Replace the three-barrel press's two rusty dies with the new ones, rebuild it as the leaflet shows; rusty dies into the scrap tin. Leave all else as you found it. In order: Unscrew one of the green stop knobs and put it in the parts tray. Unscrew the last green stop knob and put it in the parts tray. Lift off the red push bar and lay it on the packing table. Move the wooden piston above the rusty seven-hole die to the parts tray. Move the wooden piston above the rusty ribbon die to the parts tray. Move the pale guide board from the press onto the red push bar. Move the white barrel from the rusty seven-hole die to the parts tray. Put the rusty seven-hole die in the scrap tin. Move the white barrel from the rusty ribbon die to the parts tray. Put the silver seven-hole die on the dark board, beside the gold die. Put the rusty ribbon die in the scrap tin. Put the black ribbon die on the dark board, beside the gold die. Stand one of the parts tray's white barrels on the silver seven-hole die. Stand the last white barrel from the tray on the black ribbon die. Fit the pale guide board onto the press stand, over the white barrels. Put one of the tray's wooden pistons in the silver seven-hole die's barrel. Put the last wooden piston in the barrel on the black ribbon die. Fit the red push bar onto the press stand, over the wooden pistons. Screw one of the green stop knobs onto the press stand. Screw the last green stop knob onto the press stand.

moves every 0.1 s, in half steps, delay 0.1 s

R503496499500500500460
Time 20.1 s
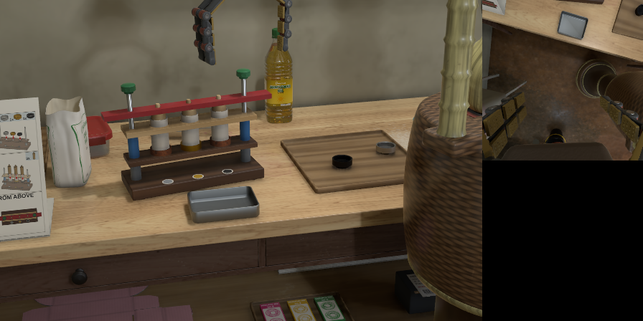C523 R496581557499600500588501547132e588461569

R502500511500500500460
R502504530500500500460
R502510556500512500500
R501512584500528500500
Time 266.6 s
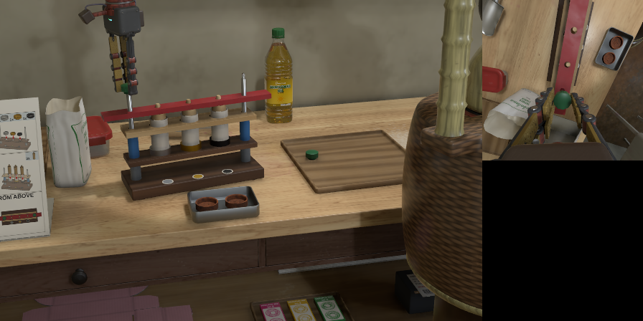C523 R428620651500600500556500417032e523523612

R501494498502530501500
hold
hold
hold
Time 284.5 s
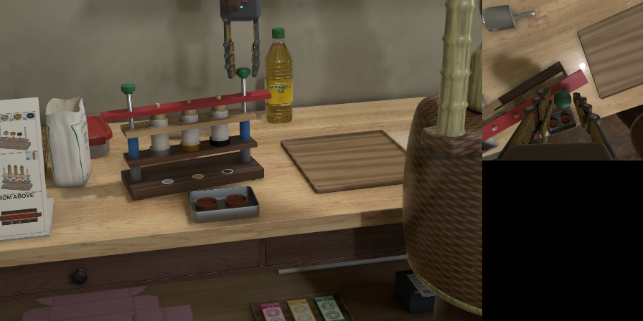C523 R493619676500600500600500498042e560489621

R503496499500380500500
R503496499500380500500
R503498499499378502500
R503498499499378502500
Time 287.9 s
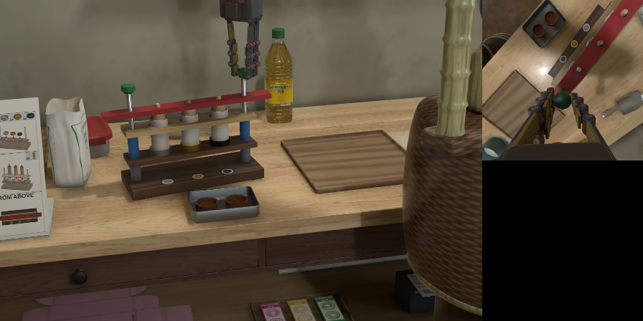C523 R493619676500600500413500550031e560489621

R504496498501622498500
R504496498501620498500
R504496498501620498500
R504496498501622498500
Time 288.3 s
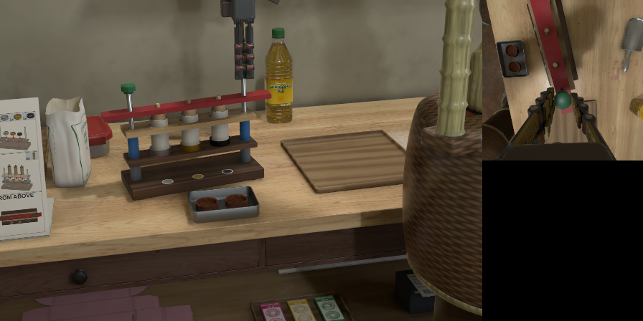C523 R493619676500600500495500600031e560489621

R504496498501622498500
R504496498501622498500
R504496498501622498500
R504496498501622498500
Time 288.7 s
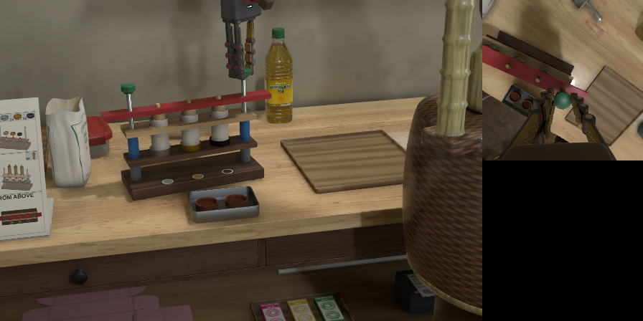C523 R493619676500600500574500567031e560489621

R504496498501622498500
R502496497501622498500
R502496497501622498500
R502496497499620497500
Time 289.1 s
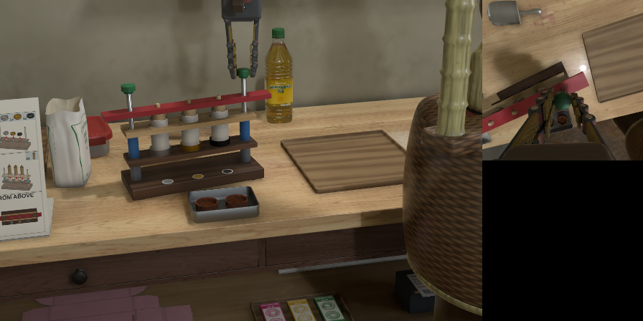C523 R494619676499600500599501485031e561489621

R502496497499620497500
R502496497499622497500
R502496497499622497500
R501496498499620497500
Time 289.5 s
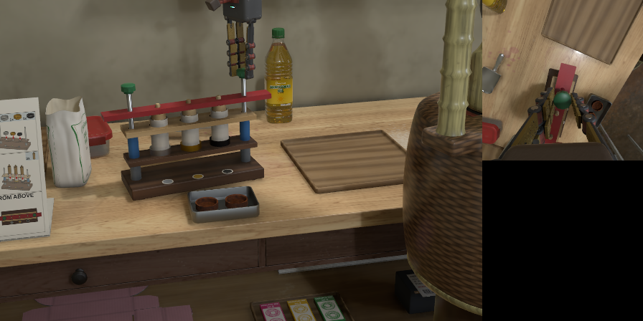C523 R494619676499600500560501420031e561489621

R501496498498616499500
R501496498498604499510
R501496498498564499500
R501496498500524500500
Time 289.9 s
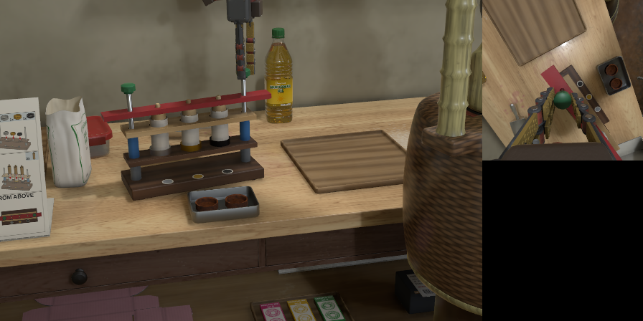C523 R494619676500600501471501404031e560489621

hold
hold
hold
R504496500497492501500
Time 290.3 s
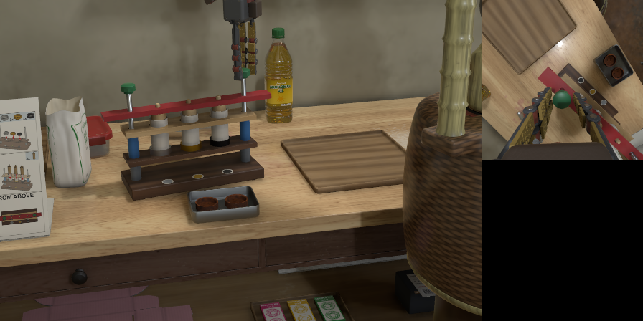C523 R493619676500600501461501408041e560489621

R504496500499456502500
R503496499500416500500
R504496498500392500500
R502496497499384502500
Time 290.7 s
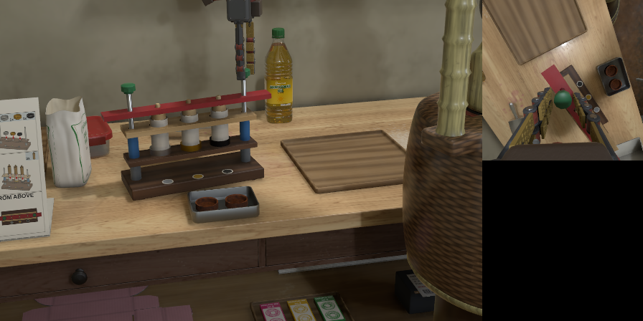C523 R494619676500600500491500400041e560489621

R503496499499380502500
R504496500499378502500
R504496500500378500500
R503496499500378500500
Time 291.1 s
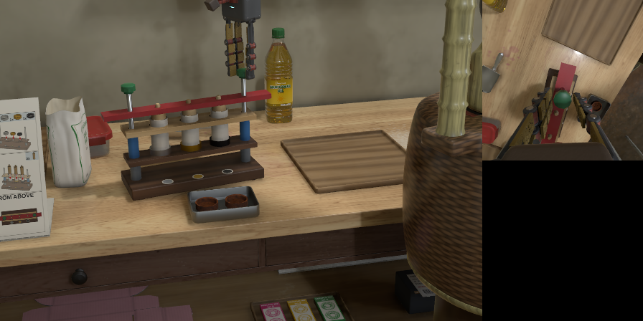C523 R493619676500600500561500421041e560489621

R502496497499378502500
R504496498499378502500
R504496500500380500500
R503496499500380500500
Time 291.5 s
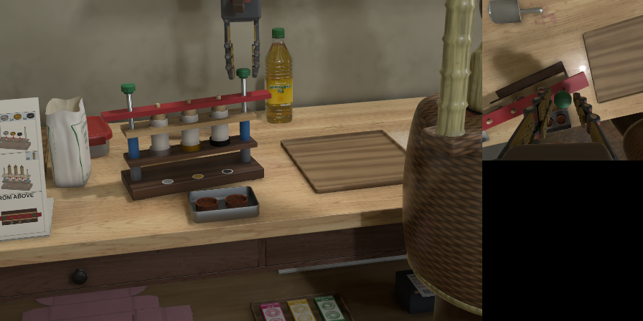C523 R494619676500600500600500509041e560489621

R501496498500378500500
R503496499499378502500
R503496499499378502500
R504496500500380500500
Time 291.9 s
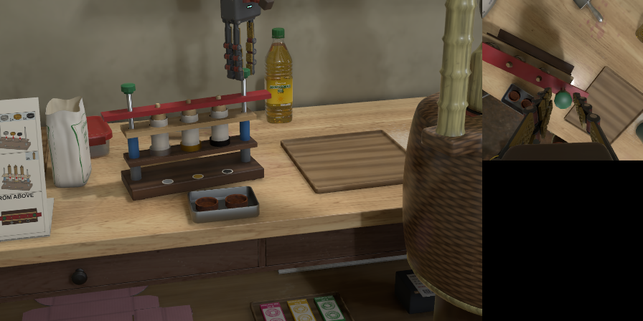C523 R493619676500600500556500583041e560489621

R503496499500380500500
R504496498500378500500
R503496499499378502500
R503496499499378502500
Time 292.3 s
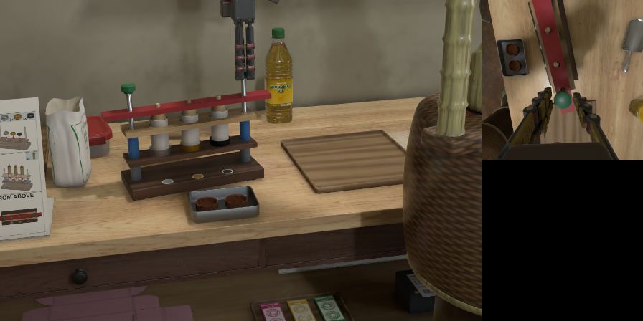C523 R494619676500600500482500598041e560489621

R503496499499378502500
R504498498500378500500
R504496498500380500500
R501496498499380502500
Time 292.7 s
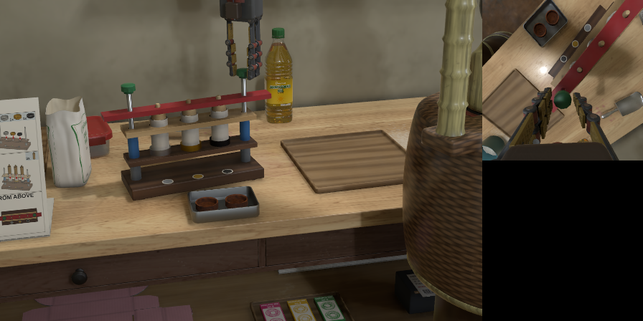C523 R494619676500600500407500538041e560489621

R503496499499384502500
R503496499499398502482
R503496499500436500500
R503496499
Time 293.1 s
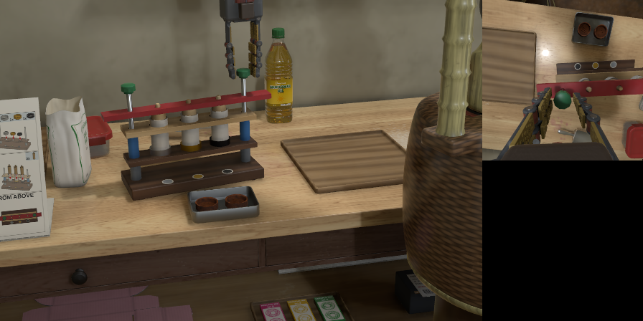C523 R494619676500600500409500458041e560490621

hold
hold
hold
hold
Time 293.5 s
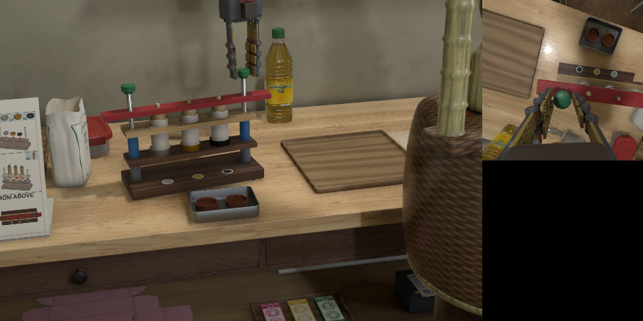C523 R493619676500600500414500448034e560490621

hold
hold
hold
hold
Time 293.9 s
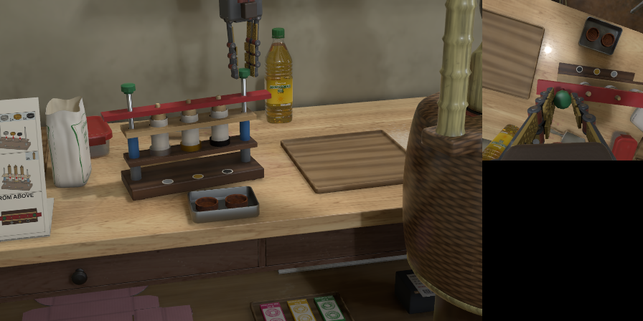C523 R494619676500600500414500449032e560490621

hold
R503496499500542500500
R503496499500586500500
R504496498502612501500
R504496498503618499500
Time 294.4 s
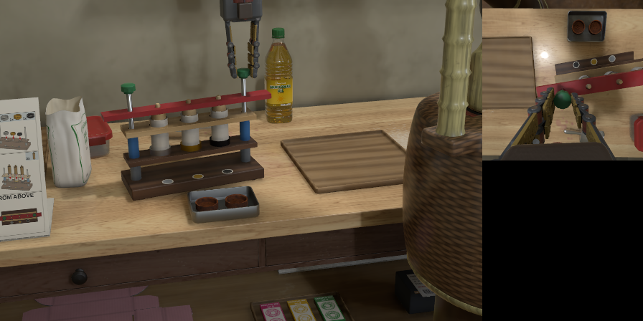C523 R493619676500600500401500486032e560490621

R504496498501620498500
R504496498500622500500
R504496498500622500500
R504496498501622498500
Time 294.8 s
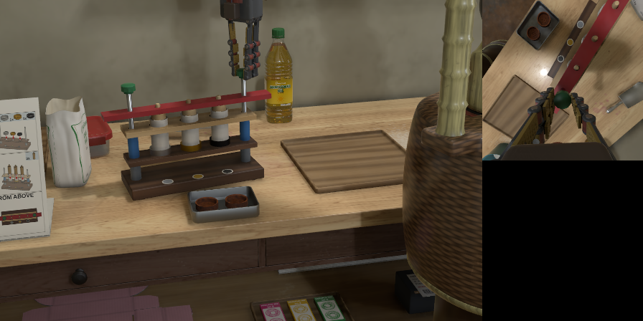C523 R493619676500600500426499568032e561489621

R504496498501622498500
R504496498500622500500
R504496498500622500500
R504496498500620500500
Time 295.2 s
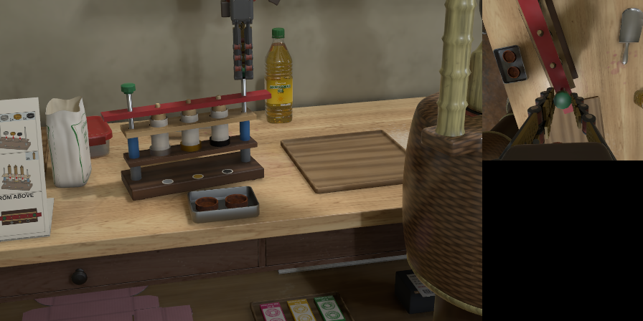C523 R494619676500600500495500600032e560489621

R504496498500620500500
R504496498500622500500
R502496497501622498500
R502496497501622498500
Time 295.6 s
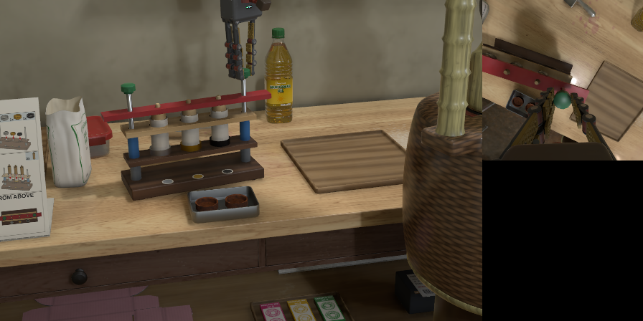C523 R494620676500600500581500559032e561489621

R502496497501622498500
R502496497501622498500
R502496497501622498500
R501496498501622498500
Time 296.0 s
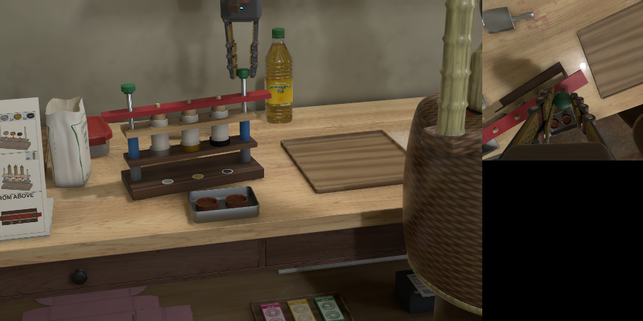C523 R494620676500600500597500474032e560489621

R501496498501622498500
R503496499501620498500
R503496499500620500500
R503496499500620500500
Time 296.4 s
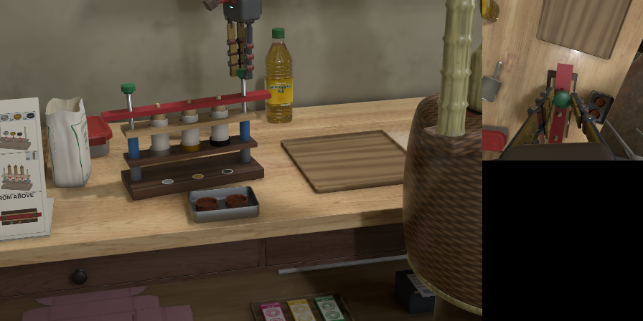C523 R494620676500600500541500409031e560489621

R503496499501616498500
R503496499501604498510
R503496499500564500500
R503496499500524500500
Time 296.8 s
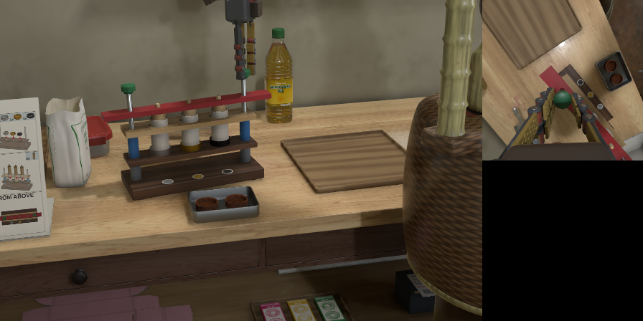C523 R494620676500600500465500406031e560490621

hold
hold
hold
hold
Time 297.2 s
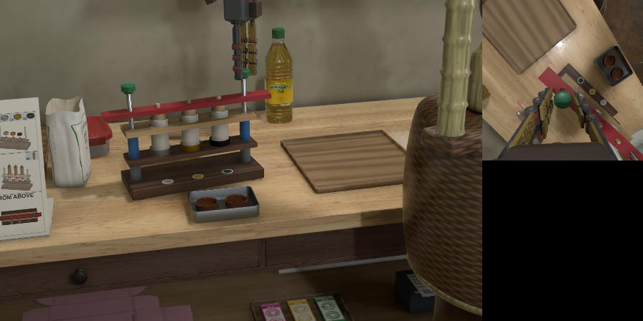C523 R494620676500600500461500408042e560490621

hold
R504496498500494500500
R504496498500460500500
R503496499500420500500
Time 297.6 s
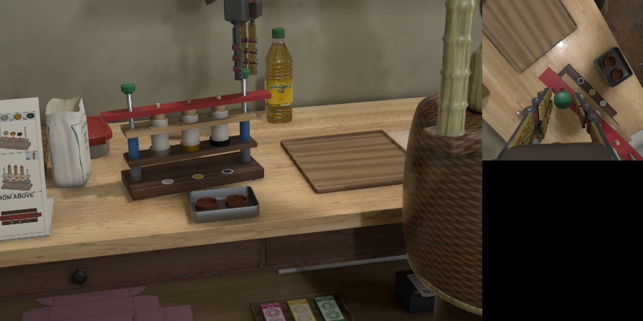C523 R494620676500600500465500406042e560490621

R503496499499394502500
R503496499499384502500
R504496498499380502500
R504496498500378500500
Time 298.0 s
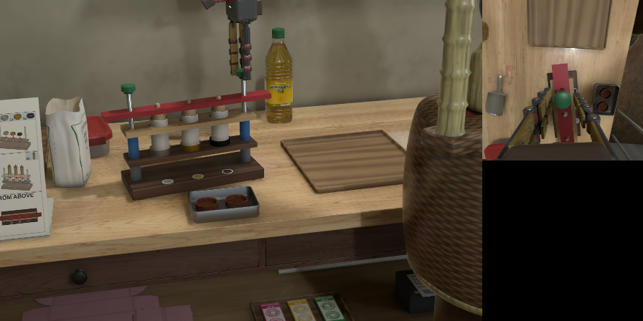C523 R494620676500600500541500409042e560490621

R503496499500378500500
R503496499499378502500
R503498499499378502500
R503498499499380502500
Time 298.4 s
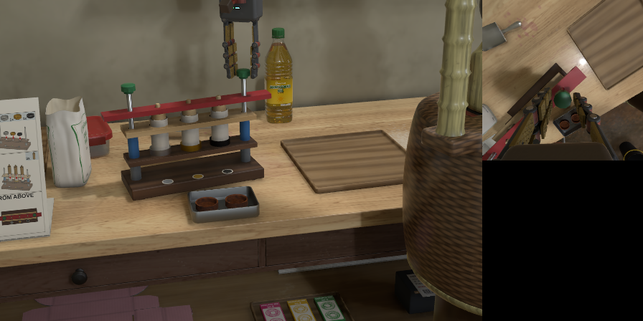C523 R493620676500600500593500464042e560490621

R503496499500388500500
R503496499500402500482
R504496498500438500500
hold
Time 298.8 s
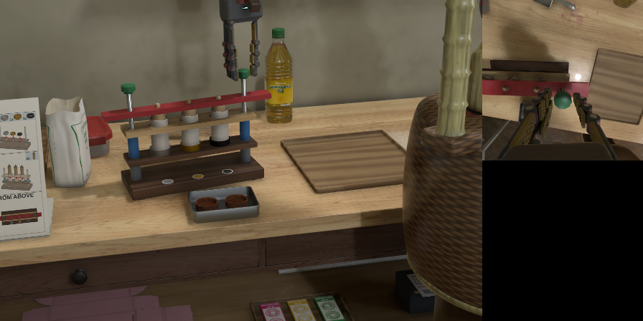C523 R493620676500600500588500548042e560490621

hold
R503496499
hold
hold
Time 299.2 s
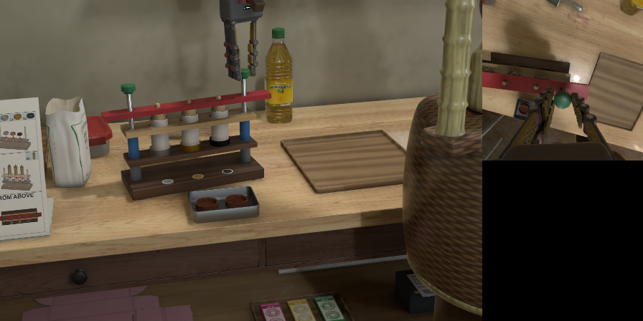C523 R494620676500600500586500551033e560490621

hold
hold
hold
R501496498500506500500
R501496498500544500500
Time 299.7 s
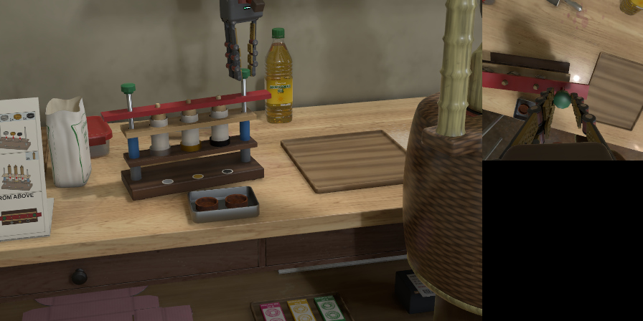C523 R494620676500600500586500551032e560490621

R501496498500586500500
R503496499500608500500
R503496499500612500500
R503496499501612498500
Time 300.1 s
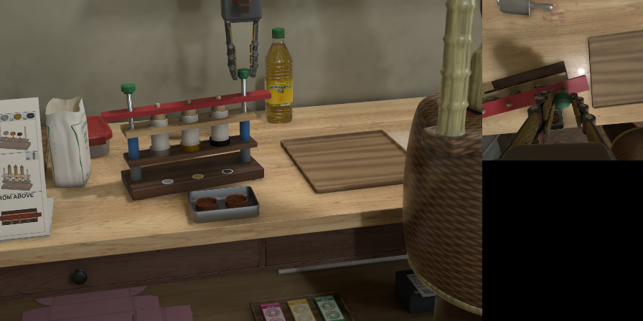C523 R494620676500600500600500503032e560490621

R503496499501612498500
R503496499501612498500
R503496499501608498500
R503496499501596498500
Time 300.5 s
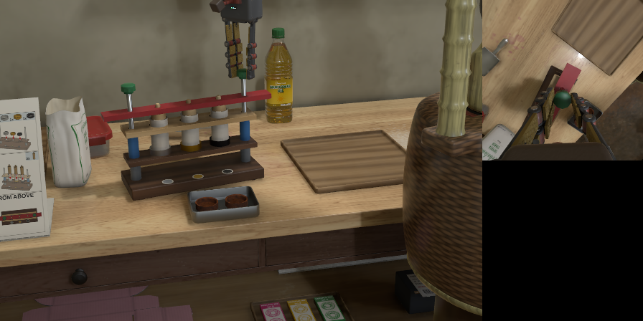C523 R494620676500600500577500437032e560490621

R503496499500582500500
R503496499500566500500
R503496499500550500500
R504496498500528500500
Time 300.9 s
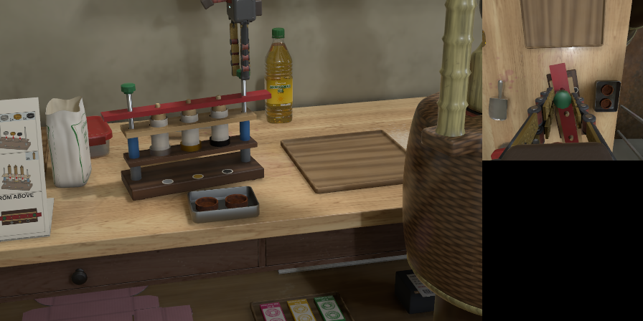C523 R493620676500600500518500402032e560490621

R506496499
hold
hold
R506496499502502501516
hold
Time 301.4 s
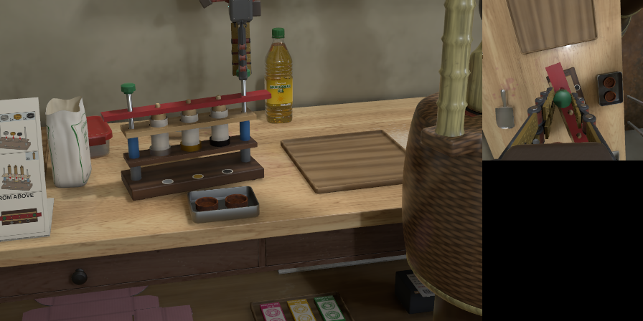C523 R493620676500600499506499400032e560490621

hold
hold
hold
hold
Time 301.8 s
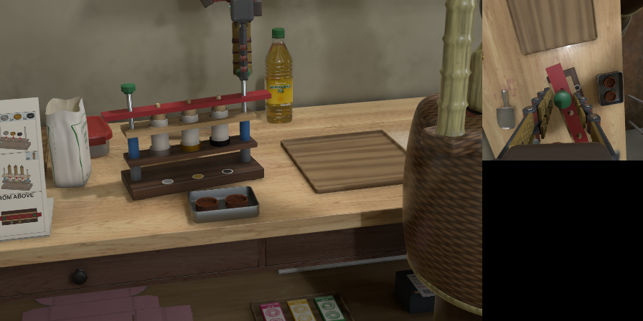C523 R494620676500600500506500400046e560490621

hold
hold
hold
R506496499
hold
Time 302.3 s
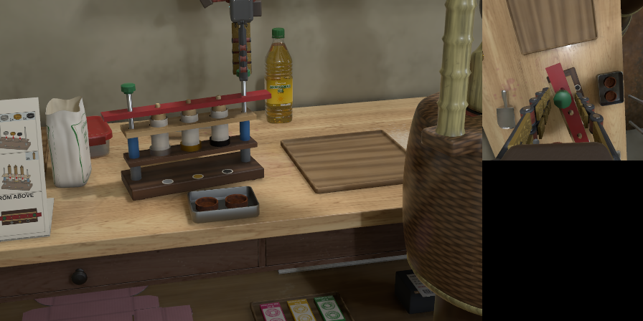C523 R493620676500600500506500400048e560490621

hold
hold
R503478499
R502458497500500500540
R503432495500500500540
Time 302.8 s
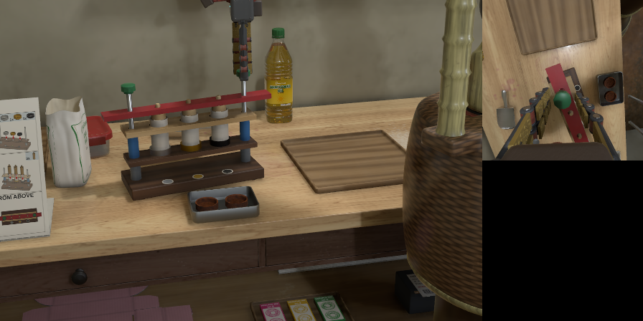C523 R494619676500600500506500400048e561489621

R509422486500500500540
R514422471500500500540
R520434453498500499540
R520450453498500499535
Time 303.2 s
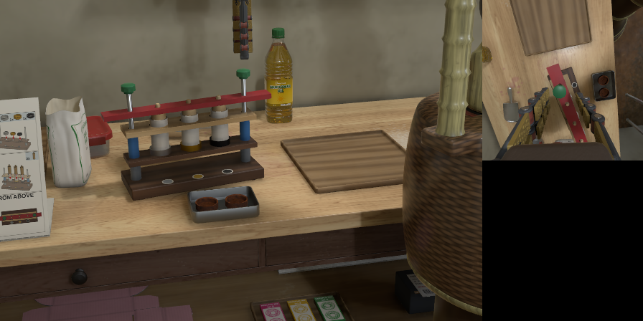C523 R495604673499600500506500400055e566482615

R516466463
R510484480
R504494493
hold
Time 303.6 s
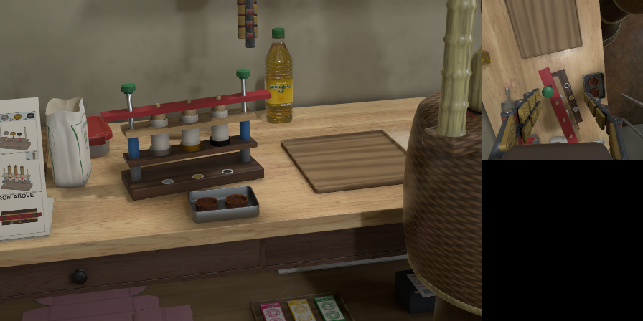C523 R498597666500600500505500400084e571476609

R503496499500500500500
hold
hold
hold
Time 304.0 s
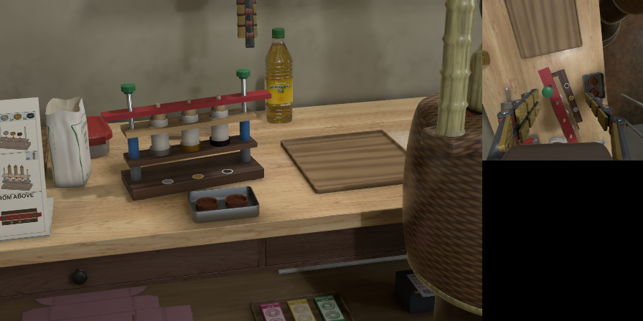C523 R497597666500600500505500400089e571476609

R503498499
hold
hold
hold
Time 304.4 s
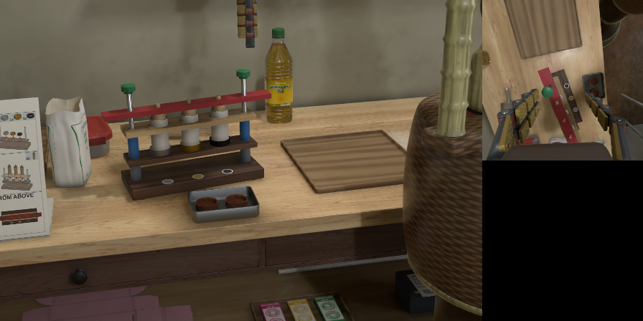C523 R498597666500600500505500400089e571476609

hold
hold
hold
hold
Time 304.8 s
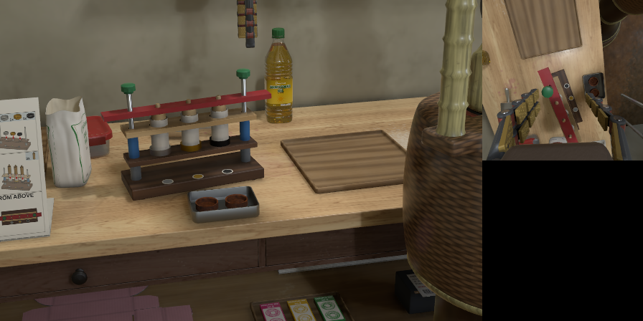C523 R498597666500600500505500400089e571476609

hold
hold
hold
hold
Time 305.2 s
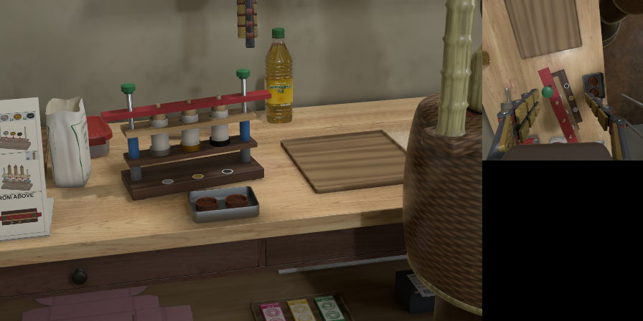C523 R497597666500600500505500400089e571476609

done
